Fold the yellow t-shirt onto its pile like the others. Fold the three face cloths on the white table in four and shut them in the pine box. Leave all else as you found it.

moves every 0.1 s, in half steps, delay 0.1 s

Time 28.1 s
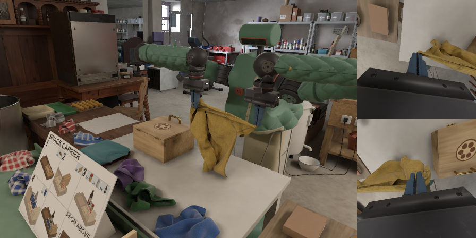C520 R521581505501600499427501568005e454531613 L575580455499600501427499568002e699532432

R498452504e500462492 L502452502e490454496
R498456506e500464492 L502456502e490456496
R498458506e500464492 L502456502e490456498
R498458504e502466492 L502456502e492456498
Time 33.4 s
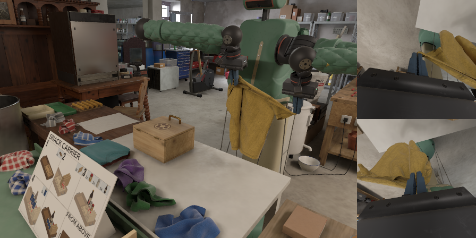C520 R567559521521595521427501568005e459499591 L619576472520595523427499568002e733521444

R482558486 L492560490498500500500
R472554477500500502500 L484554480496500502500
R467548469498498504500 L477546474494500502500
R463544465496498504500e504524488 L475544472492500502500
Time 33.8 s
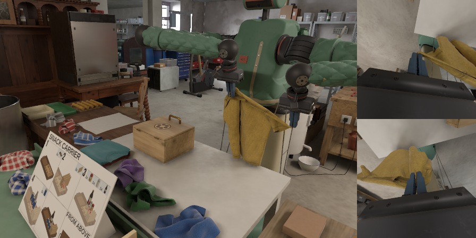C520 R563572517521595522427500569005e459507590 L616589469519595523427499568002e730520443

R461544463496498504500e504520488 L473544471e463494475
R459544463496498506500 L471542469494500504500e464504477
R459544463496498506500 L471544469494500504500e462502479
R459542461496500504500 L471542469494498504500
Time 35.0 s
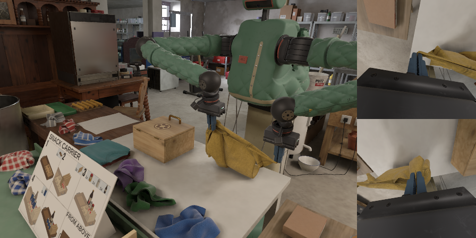C520 R538603490513598513427500568005e460522585 L597617448511598514427499568002e710519432

R461548465496498504500e514524478 L471540471494500504500e456516481
R459548465494498506500 L471540471494500504500e454510483
R461548465494500506500 L471538471492498504500
R461548465494500506500 L471538471492498502500
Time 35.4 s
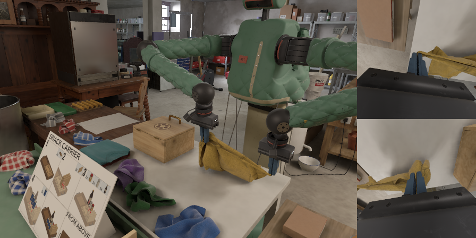C520 R530614481510599509427501568005e462526582 L590626441508599510427499568002e703521429

R463546465496498506500 L473538471494500504500
R461548465496498506500 L473540471494500504500
R461548465494500506500 L473538471494500504500
R461548465494500506500 L473536473494500504500
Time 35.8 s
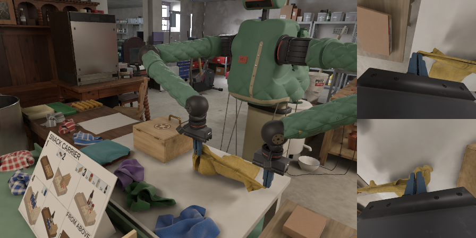C520 R523624473506600506427500568005e464532579 L584634434505600507427499568002e695522426

R461548465 L471532471494500504500
R461548465496498504500 L471532471494500502500e448510487
R461550465494498506500 L473532471494498502500e444506487
R461548465494500506500 L473530473494500504500
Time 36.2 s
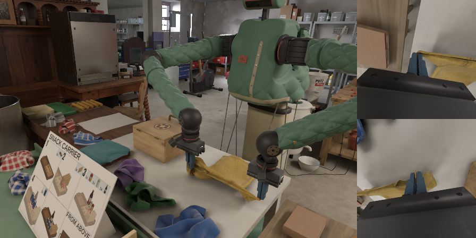C520 R515635464504600503427501568005e468538575 L577642427503600504427500568002e688524424

R461550467496500506500 L473530471494500504500
R465544469 L473526473
R478526480496498504500 L486516484
hold
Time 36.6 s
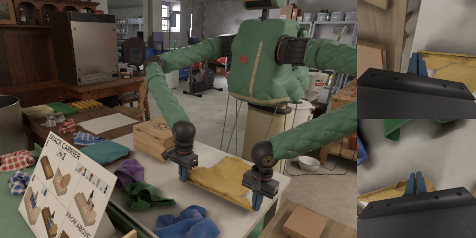C520 R508645456501600501427500568005e472544571 L571649420501600501427499568002e680526423

hold
L502496504498500500500
hold
hold
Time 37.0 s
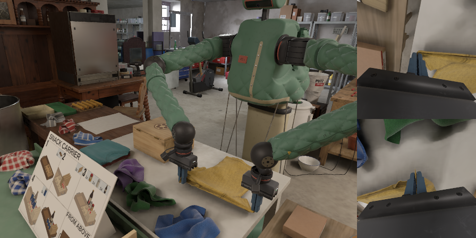C520 R507646456500600499427501568005e472545571 L571649420500600501427500568002e680526422

hold
R484522488 L490512490
R474540477 L480524480498498500500
R480532482 L486520486
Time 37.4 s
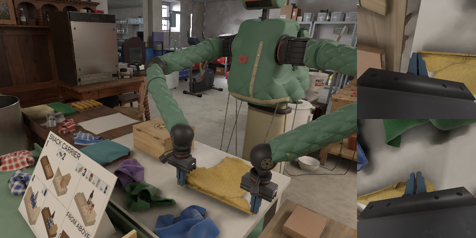C520 R505649454501600500427501568005e473546570 L569650418500600501427499568002e678527422

hold
L502496502
hold
hold
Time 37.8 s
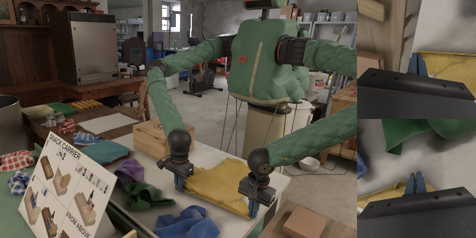C520 R504652452501600500427501568005e475549568 L568652417500600500426500568002e676528422

R496500504
hold
R496500504500500502537
R498498504
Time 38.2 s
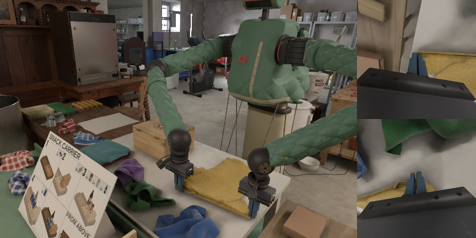C520 R504652452501600499427501568005e475549568 L568652417500600500426500568002e675528422

hold
hold
hold
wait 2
R500458502
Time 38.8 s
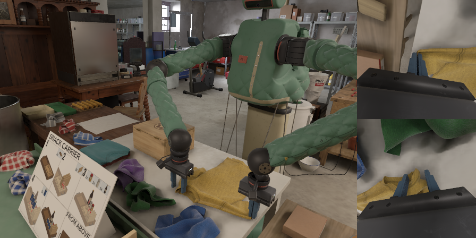C520 R503652452500600500427500568042e475549568 L568653417500600500426500567002e675528422

R502418506
R508412522
R521428542
R527440559
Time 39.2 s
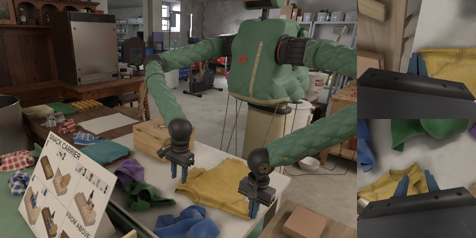C520 R504639454500600499427500568042e471541570 L568653417500600500426500568002e675528422

R533452571e475470531
R536472579502500498500
R538490585
R538500589
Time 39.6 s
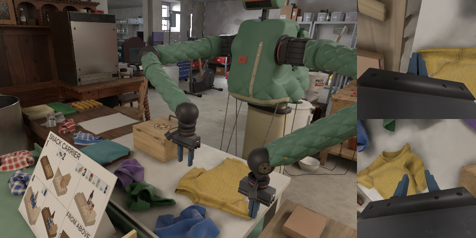C520 R511629468500600499427500568042e464533580 L568653417500600500426500567002e675529422

R536504591
R536506591
R536506583
R523504552
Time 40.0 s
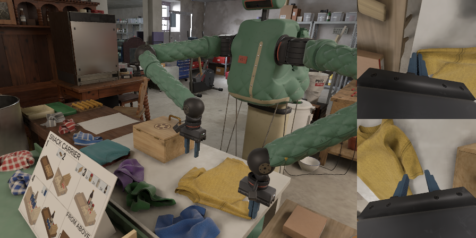C520 R519630488500600500427500568042e458532591 L568653417500600500426500567002e676529422

hold
hold
hold
R502530502500500500494
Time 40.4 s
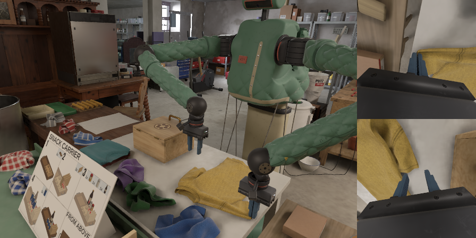C520 R522631494500600500427500568042e456533594 L568653417500600500426500567002e675529422

R502560504
R502574506
R500568504
R500554502e514534484
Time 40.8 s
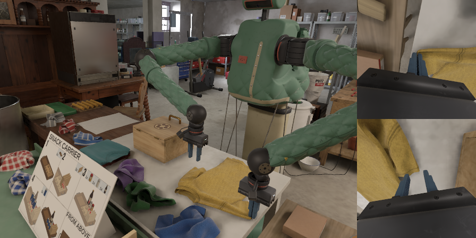C520 R522642494500600500427500568036e458539593 L568653417500600500426500568002e675529422

R502538502
R500530502
R502530504
R502518504
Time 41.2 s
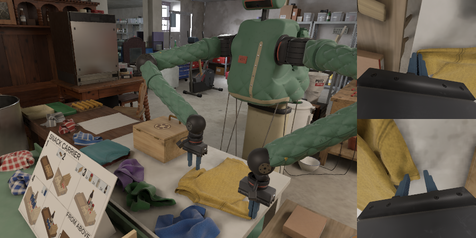C520 R522652494500600500427500568036e459545591 L568653417500600500426500567002e675529422

hold
hold
hold
hold
R500502504500500502497
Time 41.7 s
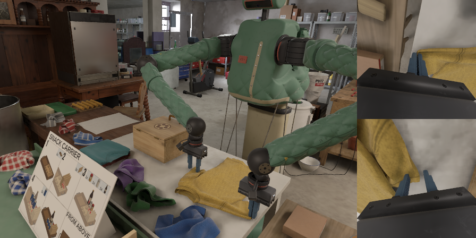C520 R522654494501600500427501568036e460546591 L568653417500600500426500567002e675529422

hold
hold
R500502504502500500497
hold
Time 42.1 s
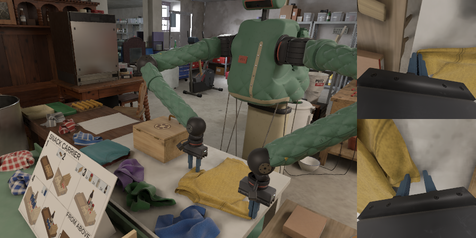C520 R522654494500600499427501568031e460546591 L568653417500600500426500567002e675529422

R498502504500500500497
hold
R498502504500500502497
hold
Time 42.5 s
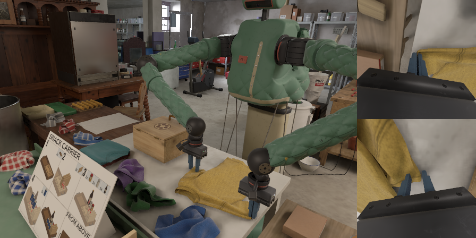C520 R522654494501600499427501568026e460546591 L568653417500600500426500567002e675529422

R500502504502500502497
hold
R498502504500500500497
hold
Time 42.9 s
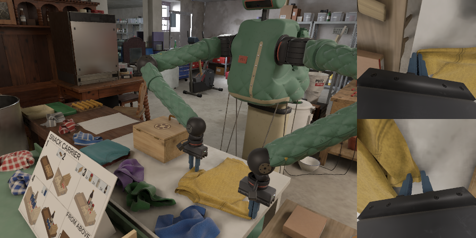C520 R522654494500600500427501568020e460546591 L568653417500600500426500567002e675529422

R498502504502500502497
R500502504502500502500
R500502504500500502497
hold
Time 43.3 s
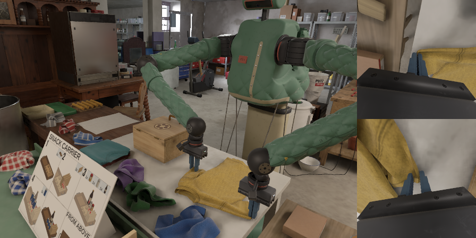C520 R522654494500600500427500568015e460546591 L568653417500600500426500568002e675529422

R498502504500500500497
hold
R498502504502500500497
hold
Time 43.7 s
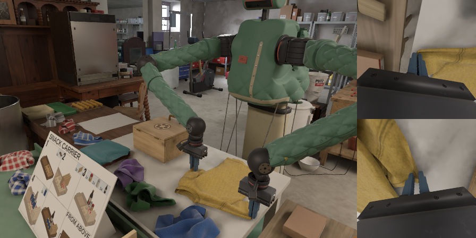C520 R522654494501600499427501568010e460546591 L568653417500600500426500567002e675529422

R500502504500500502497
hold
R498502504500500502497
hold
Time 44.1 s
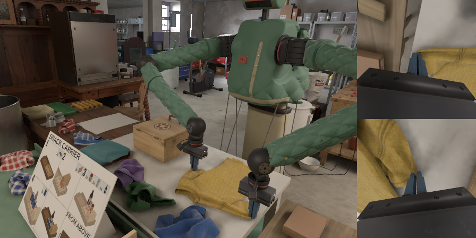C520 R522654494500600499426501568003e460546591 L568653417500600500426500567002e675529422

hold
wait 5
R492474500 L504476506
R484446496 L508454510e506484500
R482430494 L510446514e508478500
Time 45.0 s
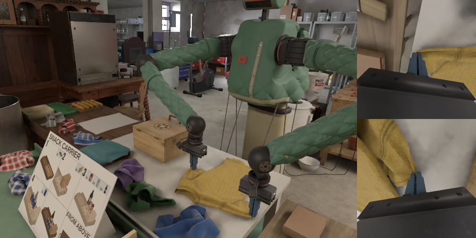C520 R521651493500600500426500568003e459545591 L569650417500600500426500567002e676528422

R484430498 L512446514
R480432504 L514440518
R476434508 L518436522
R476436512e490464516 L520434522
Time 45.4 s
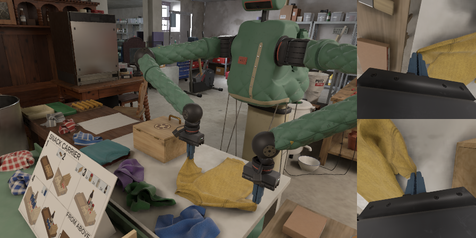C520 R516637493500600499426500568003e457537594 L571638420500600500426500567002e683523423

R474436515e490466518 L520436522
R476436514e490468518 L520436522
R478438514e492468514 L520438524
R474432513 L520432522
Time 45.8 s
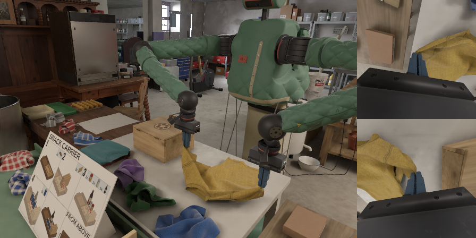C520 R511623495500600499426500568003e454528600 L576624424500600500426500567002e692519425

R478434514 L522434522
R492438522 L522436524
R505438528 L523436526
R511438532 L520436524
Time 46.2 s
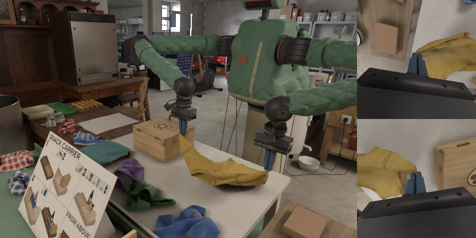C520 R508609499500600499426500568003e451519606 L581610429500600500426500567002e701517428

R511440532 L522438524
R511438532 L523436526
R511438532 L522436524e516488508
R509438532 L522436524
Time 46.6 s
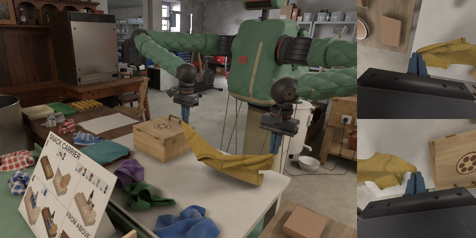C520 R510596505499600499426500568003e449512612 L585597434500600500426500567002e709516431

R511440532 L522436524
R511440532 L523440526
R511438532e500468516 L523436526
R511438532e500466518 L522436524
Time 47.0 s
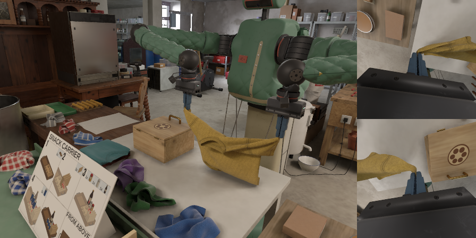C520 R512583512500600499426500568003e448505618 L590584438500600500426500567002e716515434

R511438530 L523436526
R511438532 L523436526
R511438532 L521436526
R511438532 L520438524
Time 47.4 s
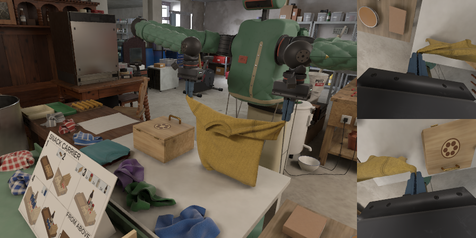C520 R515570518500600499426500568003e448497624 L595570443500600500426500568002e721515437

R509442530e502474516 L520442522
R506464520e502482506 L514462516
R504488508
L500496502
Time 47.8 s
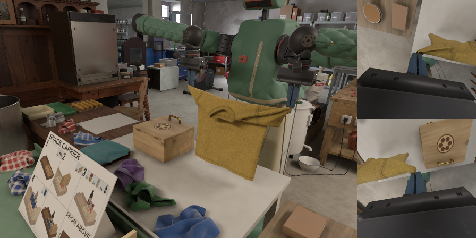C520 R517561523500600500426500568003e449491628 L599560447500600500426500567002e724515439

hold
hold
hold
R502496508
